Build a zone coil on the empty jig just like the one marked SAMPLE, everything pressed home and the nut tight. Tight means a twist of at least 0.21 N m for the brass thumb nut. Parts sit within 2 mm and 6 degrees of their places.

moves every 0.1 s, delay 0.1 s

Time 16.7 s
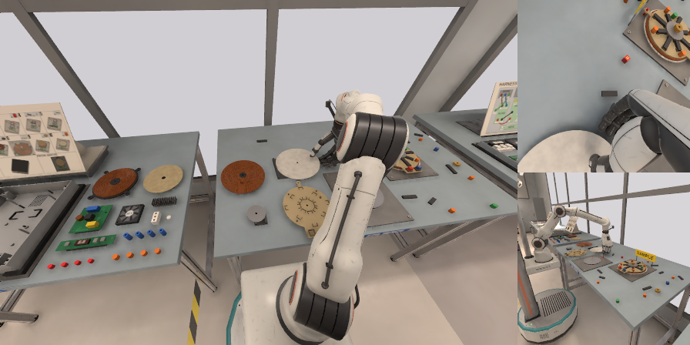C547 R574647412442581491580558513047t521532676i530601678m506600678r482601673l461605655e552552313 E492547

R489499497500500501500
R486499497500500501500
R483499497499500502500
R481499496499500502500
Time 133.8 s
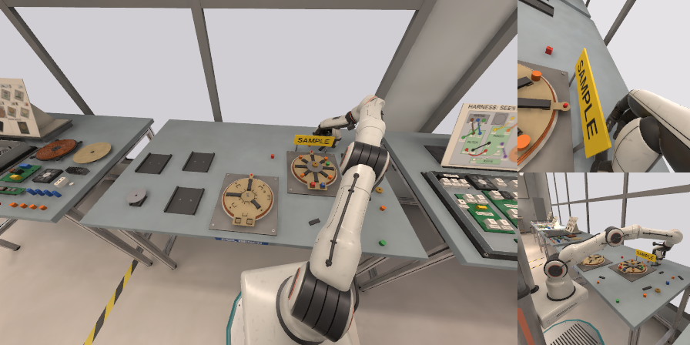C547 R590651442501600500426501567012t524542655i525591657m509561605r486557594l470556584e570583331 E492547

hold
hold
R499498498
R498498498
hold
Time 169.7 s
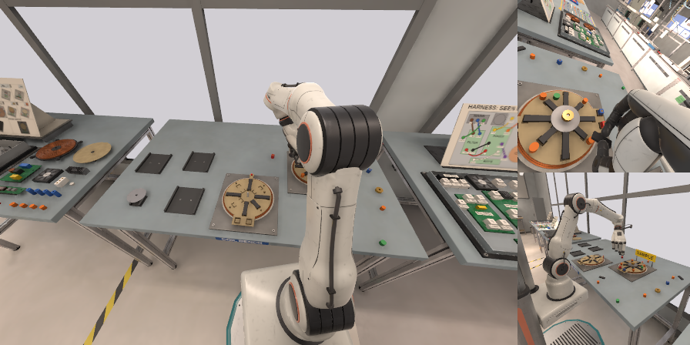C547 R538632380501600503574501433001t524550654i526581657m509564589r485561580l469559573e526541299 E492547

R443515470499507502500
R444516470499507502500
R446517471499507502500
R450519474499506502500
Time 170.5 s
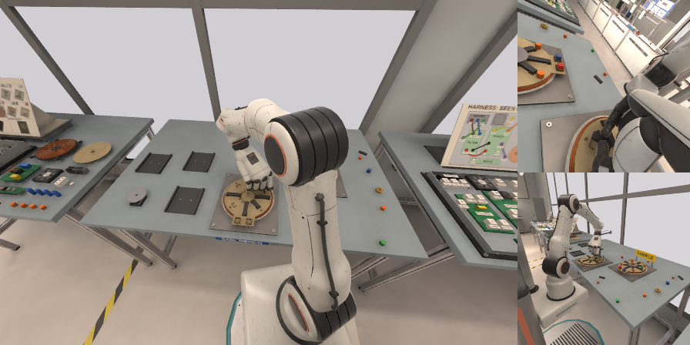C547 R497647359501600501562501422001t524550654i526581657m509564589r485561580l469559573e515542297 E492547

hold
hold
hold
hold
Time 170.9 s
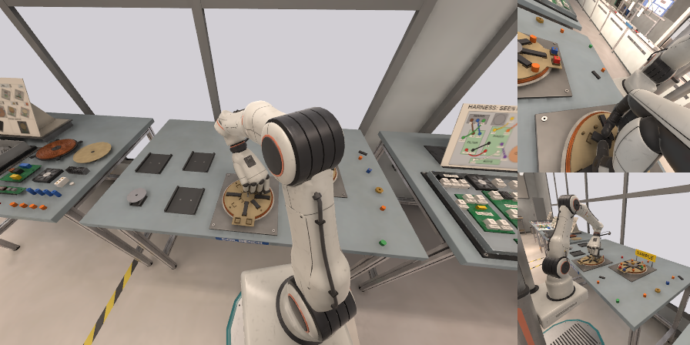C547 R496648359499600501561501421001t524550654i526581657m509564589r485561580l469559573e515542297 E492547

hold
R502500499
hold
hold
hold
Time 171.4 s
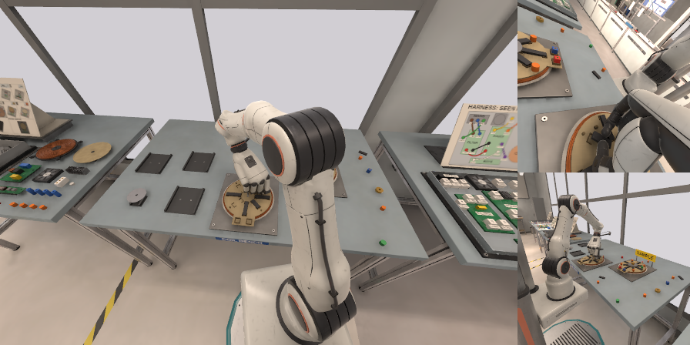C547 R497648359499600501561501421001t524550654i526581657m509564589r485561580l469559573e515542297 E492547

R501499500500501500500
R500499501500502500500
R500500501500502500500
R501502500500502500500
R501503499t503511495
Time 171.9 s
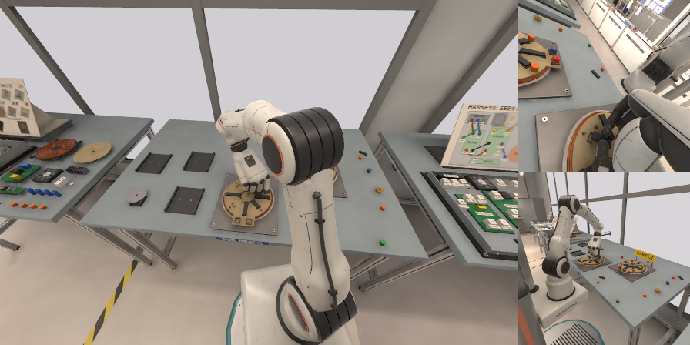C547 R496648359499600501559501420001t524550654i526581657m509564589r485561580l469559573e515542298 E492547

R501503499
R501504499
R501504499
R501503499
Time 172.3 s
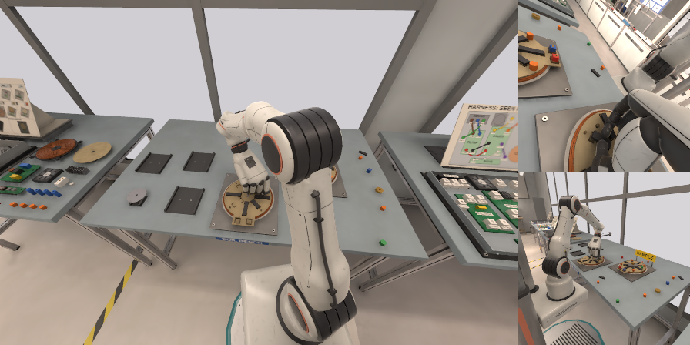C547 R496650359499600501559501419001t525550655i526580656m509564589r485561580l469559573e515543299 E492547

R501502499
hold
hold
hold
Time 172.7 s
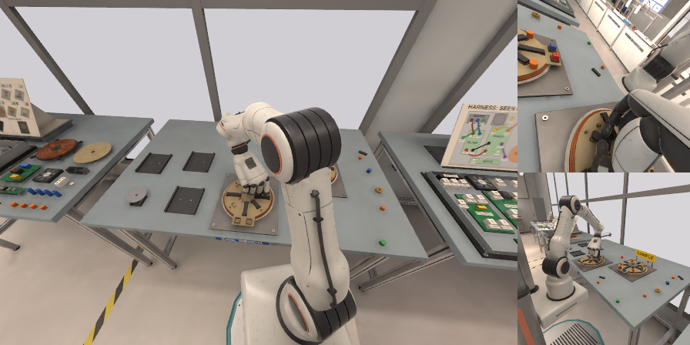C547 R496651359499600501559501419001t525550654i526581656m509564589r485561580l469559573e515543299 E492547

R500500500
Rt501509497i501492496
Rt500503499i500497499
Rt500499500i500501500
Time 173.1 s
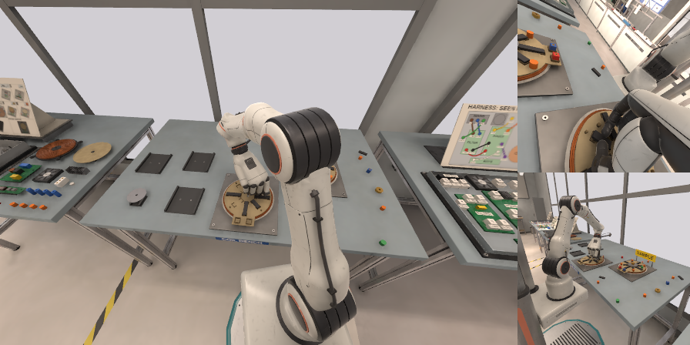C547 R496651359499600501559501419001t525550655i526581656m509564589r485561580l469559573e515543299 E492547

Rt500498500i500501500
Rt500497500i500502500
Rt500497500i500502500
Rt500495500i499507500m500499503r500499502l500499502
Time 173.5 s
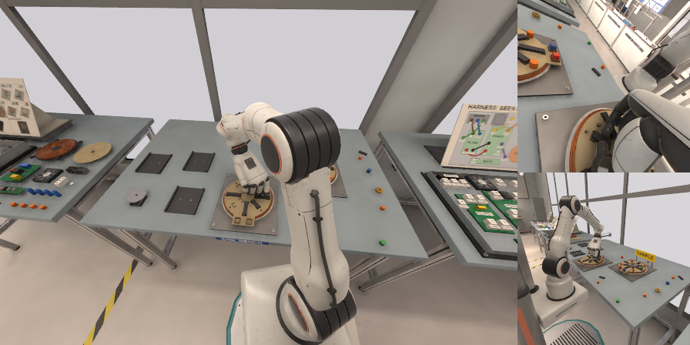C547 R496651359499600501559501419004t525548655i526583657m509564589r485561580l469559573e515543299 E492547

Rt500495500i499510500m500499508r500500505l501498505
Ri499509500m500497510r500499506l500499504
Ri499507500m500499510r501495506l501498507
Rm499500507r500496506
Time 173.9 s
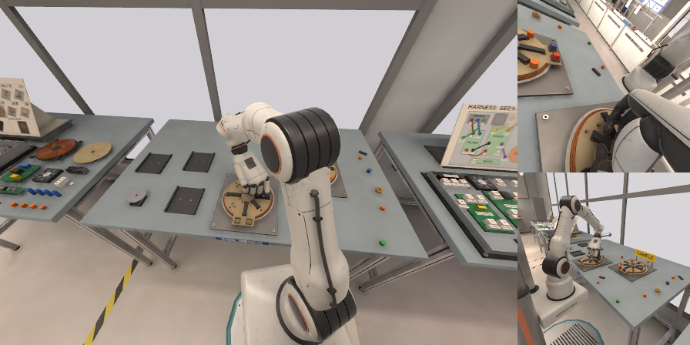C547 R496651359499600500559501419012t525543655i525591656m509561599r486560585l469557577e515543299 E492547

Ri499503501m499501505r500499507l501499505
R501499499
Ri499501502l501500502
hold
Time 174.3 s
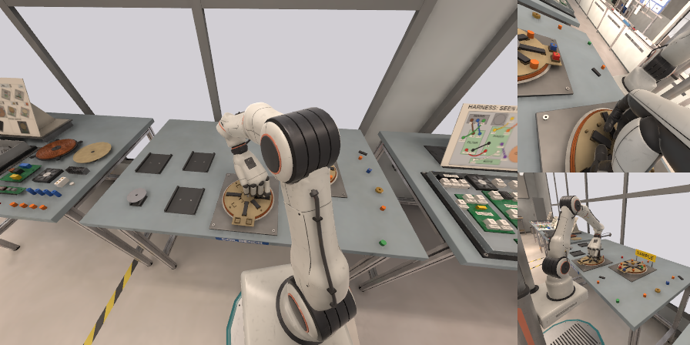C547 R496651359499600500559501419014t525542655i524593656m508562604r486557593l469556583e514543299 E492547

Ri500500501
Ri500499501m500500501
hold
Ri500498501
Rt500502500i500497500
Rt500504500i501494500
Ri501494499
Rt500503500i501494500
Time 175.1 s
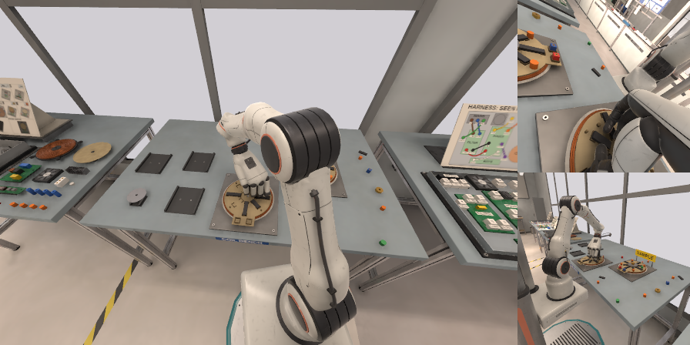C547 R496651359499600500559501419009t525545655i525588657m509562605r486557594l470556584e515543299 E492547

Ri500495500
Rt500502500i500495500
Rt500503500i501494500
Rt500504500i501494500
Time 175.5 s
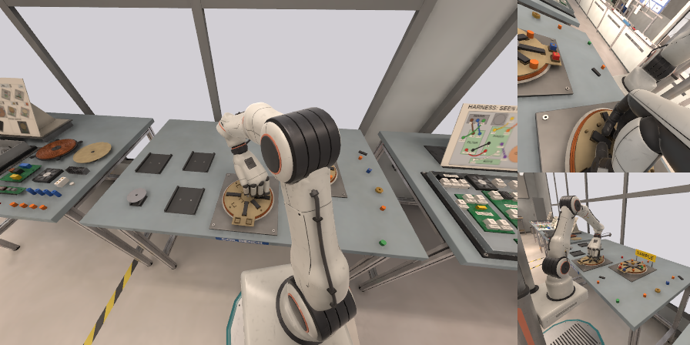C547 R496651359499600501559501419003t525548655i526582657m509562605r486557594l470556584e515543299 E492547

Rt500504500i500499499
Rt500502499i500497498
Rt501506496i501492495m500500496r500500497l500500497
Rt501510495i502488494r500500496l501500496
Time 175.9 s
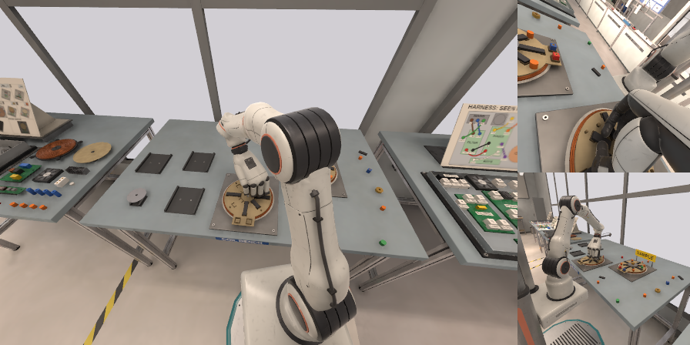C547 R496651359499600501559501419001t525550655i526581657m509562605r486557594l470556584e515543299 E492547

Rt501511494i502488493m500500495r500500496
Rt501512495i502487493m500500495r500500496l501501496
Rr500500496
Rm500500496r500501496l500501497
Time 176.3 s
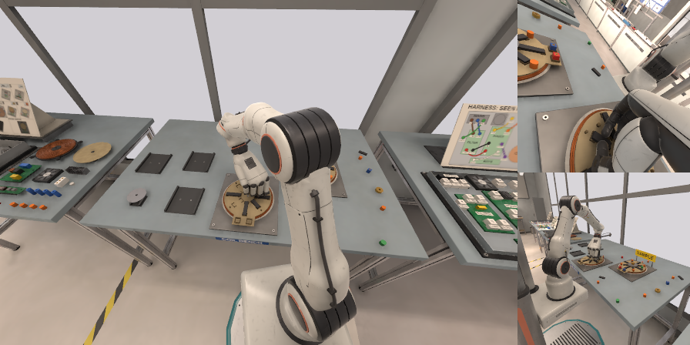C547 R496651359499600501559501419000t525550654i526580657m509562598r486557588l470557579e515543299 E492547

Rm500500496r500501496l500501497
hold
Rm500500496r500501496l500501497
R501498500
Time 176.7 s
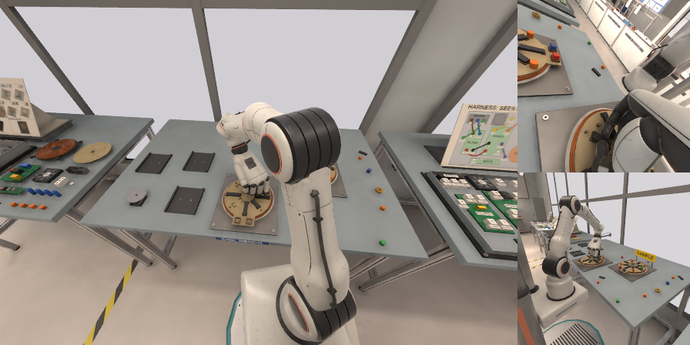C547 R496651359499600501559501419000t525550655i526580657m509562594r486558584l470558575e515543299 E492547

R501498499m500501497r499501497l500501498
R500499499
Rm500502498r499502499l500501499
R500501499
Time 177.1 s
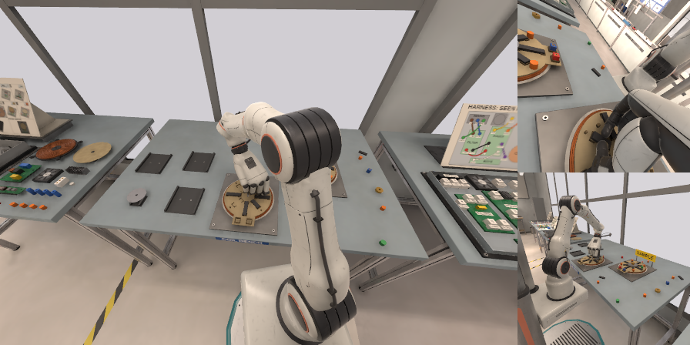C547 R496650359499600501559501419000t525550655i526580657m509563590r486559580l469559573e515543299 E492547

hold
R501501499
hold
hold
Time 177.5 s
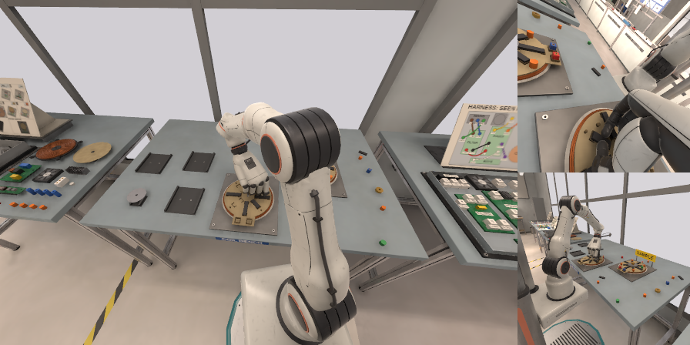C547 R496651359499600501559501419001t525550655i526580657m509564589r485560580l469560572e515543299 E492547

Rt500506498i501493497
R501500499t500500499i500499500
Rt500499500i500501500
Rt500498500i500502500
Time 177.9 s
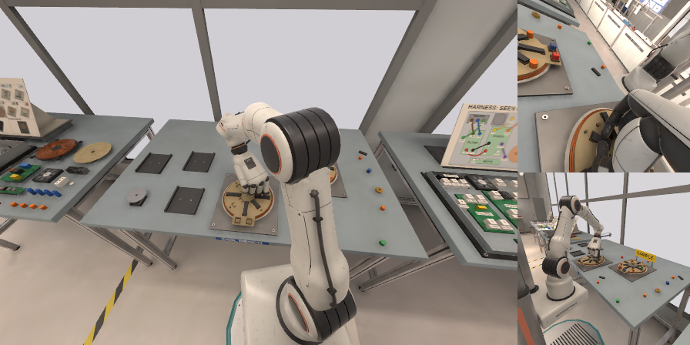C547 R496651359499600500559501419002t524549654i526580657m509564589r485560580l469560572e514543299 E492547

Rt500497500i499503500
Rt500497500i499503500
Rt500499500i499503500
Rt500501500
Ri499503500
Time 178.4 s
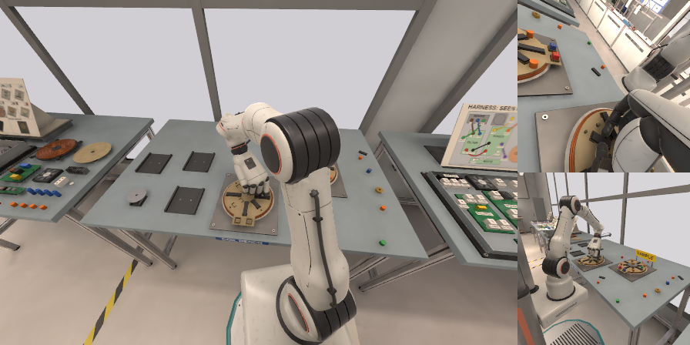C547 R496651359499600500559501419006t524547654i525584657m509564589r485560580l469560572e514543299 E492547

R501499499
R501497499r501500500l499500500
R501496500i500501501
R501493500i500501500m500499504r500499502l500499502
R501488499i500500499m500499508r500496505l501497506
R501484499m500499508r499498508l501498504
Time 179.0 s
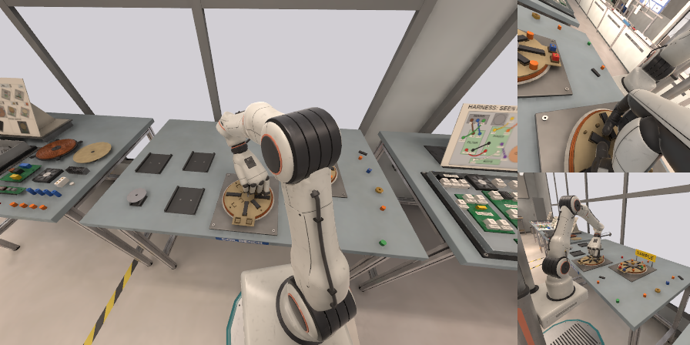C547 R496649359499600501559501419006t524547654i525586657m509564590r486560580l468559573e515543299 E492547

R501484499i500499500m500500508r500499506l502498507
R501488499m500500503l501500504
R501493500m500500503r500500503l500501504
Rt500501500m500500503r500500503l500500502
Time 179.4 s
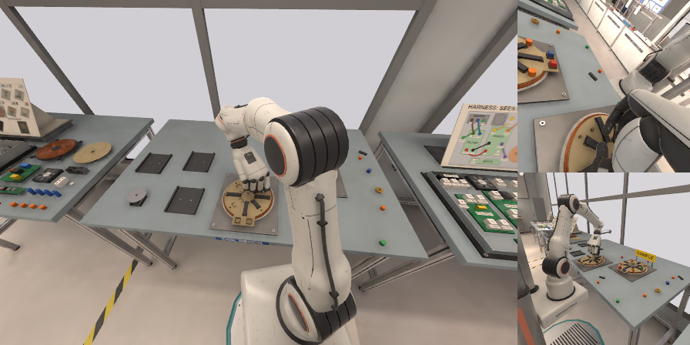C547 R496643359499600501559501419005t524547654i525586657m509563600r486557589l469557581e516541296 E492547

Rr500500503l501500502
Rm500500503r500500503l501499501
Rm500500503l501499501 B497500496
Rl500499501 B490501486
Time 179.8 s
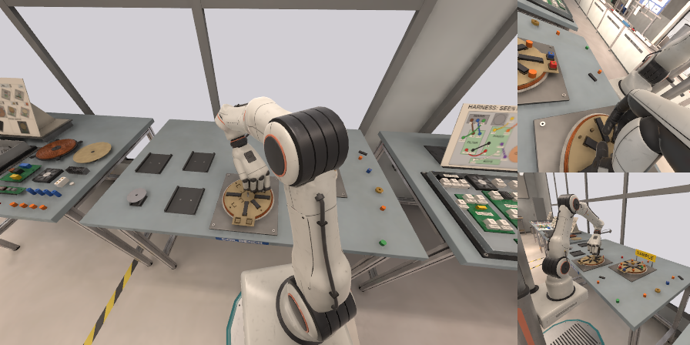C547 R496643359499600501559501419004t524548654i525586657m509562603r486557593l470556583e516541296 E492547

R501499498m500500502r500500501 B479504472
B468506457
B459507445
B453509436
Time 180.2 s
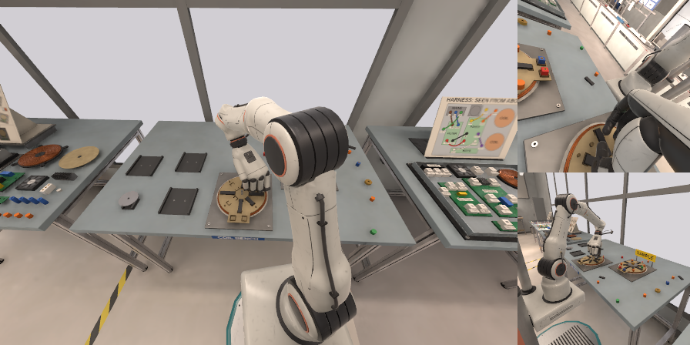C547 R496643359500600500559501419004t524548654i525586657m509562606r486557594l469556584e517541294 E492547

B450510431
B449510429
B450510430
B454510436
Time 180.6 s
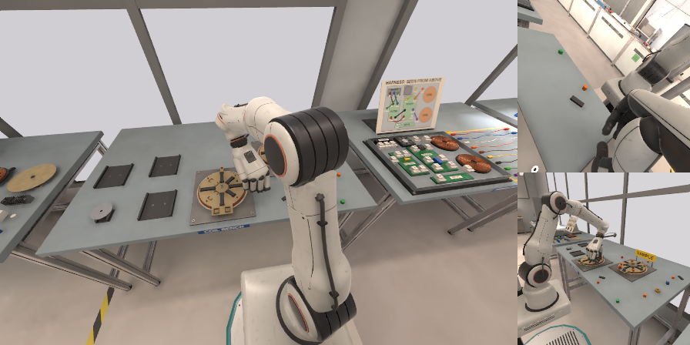C547 R496643359499600500559501419004t524548654i525586657m509562606r486557594l469556584e517541295 E492547

B460508445
B468505456
B478503469
B490502485
